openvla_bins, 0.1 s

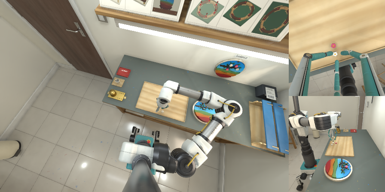R 134 103 910, 1 36 93, 39 86 -33, 31, tips 0 -22 199, 19 11 200, -18 11 200. Base. Camera 944, 0 -36 -93

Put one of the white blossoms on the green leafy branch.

128 129 130 128 128 128 45 128 128 128 128 128 128 128 128 128 128 128 128
